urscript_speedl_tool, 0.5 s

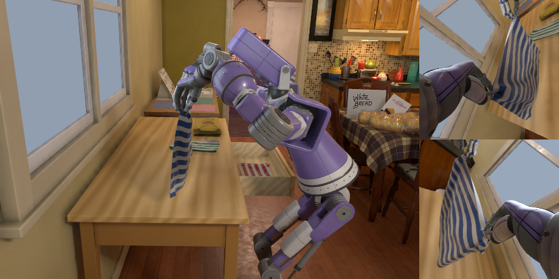R -86 265 1586, -25 97 0, -62 -16 -77, 0, tips 16 42 123, 20 56 125, 4 57 125, -13 52 122. L -80 265 1182, -26 97 0, 64 17 -75, 0, tips 15 -43 122, 21 -59 125, 4 -58 124, -13 -55 122. Base. Camera 1450, 1 30 95, 100 -2 0

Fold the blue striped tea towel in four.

speedl(in_tool([-0.002, 0.005, 0.003, -0.01, 0.00, 0.45]), a=5) # right
rq_move(255) # right
set_thumb([0.000, 0.000, 0.000]) # right
set_index([0.000, 0.000, 0.000]) # right
set_middle([0.000, 0.000, 0.000]) # right
set_ring([0.000, 0.000, 0.000]) # right
speedl(in_tool([-0.001, -0.006, 0.004, -0.01, -0.01, -0.46]), a=5) # left
rq_move(255) # left
set_thumb([0.000, 0.000, 0.000]) # left
set_index([0.000, 0.000, 0.000]) # left
set_middle([0.000, 0.000, 0.000]) # left
set_ring([0.000, 0.000, 0.000]) # left
set_base([0.000, 0.000, 0.000])
